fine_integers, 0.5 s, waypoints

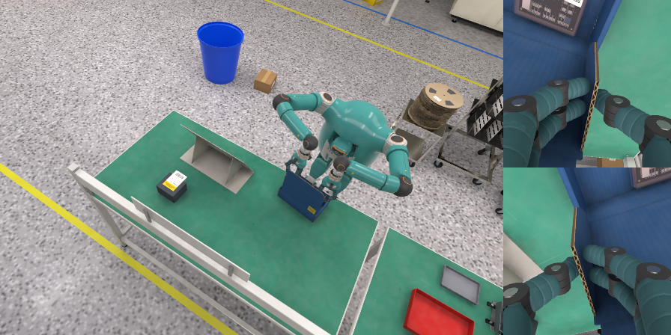R 525 -102 207, 26 -9 -96, 29 96 -1, 2, tips 0 -12 145, 12 5 146, -12 9 147. L 525 111 206, 26 9 -96, -30 95 1, 1, tips 0 12 145, 12 -5 145, -12 -8 147. Base. Camera 1404 208 1464, -50 -31 -81, -64 76 10
52547,-10237,20684,4215,28323,-746,170,0,-1212,14535,1151,458,14591,-1151,879,14731,52505,11090,20604,-4362,28368,730,149,0,1196,14524,1151,-518,14547,-1151,-808,14717,0,0,0

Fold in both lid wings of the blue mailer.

52270,-12443,22185,-3704,28344,663,2918,0,-2431,14496,1152,2052,14686,-1151,2140,14720,52180,13445,22078,3688,28270,-606,2909,0,2431,14540,1151,-2029,14638,-1151,-2118,14711,4,-1,0
